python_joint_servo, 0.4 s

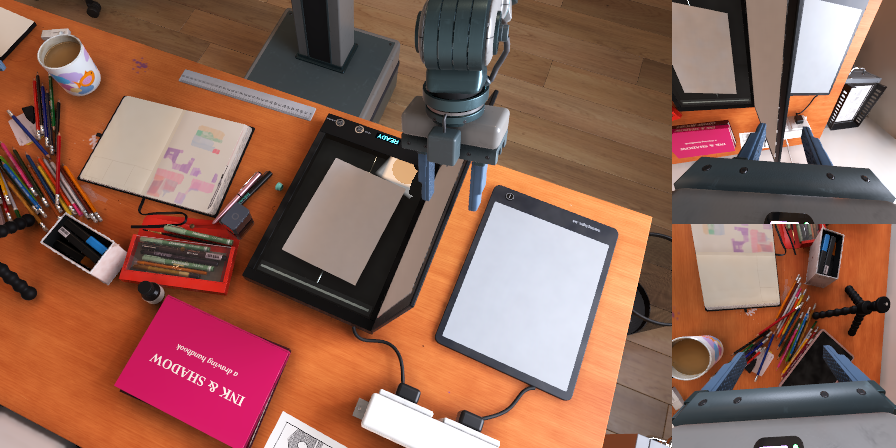R joints 41 7 78 21 -108 88, 720 -246 949, 19 24 -95, 97 9 22, 110. L joints 37 38 88 23 -104 -10, 658 562 1040, 34 24 -91, 0 97 26, 50. Torso joints 783. Camera 969 563 1622, -34 -19 -92, -40 92 -4
right.servo_j([0.719, 0.115, 1.364, 0.366, -1.881, 1.533])
right.gripper.move(0.110)
left.servo_j([0.643, 0.662, 1.541, 0.405, -1.812, -0.170])
left.gripper.move(0.050)
torso.move(0.783)

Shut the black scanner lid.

right.servo_j([0.720, 0.116, 1.362, 0.367, -1.880, 1.532])
left.servo_j([0.635, 0.512, 1.565, 0.164, -1.848, -0.213])
left.gripper.move(0.016)
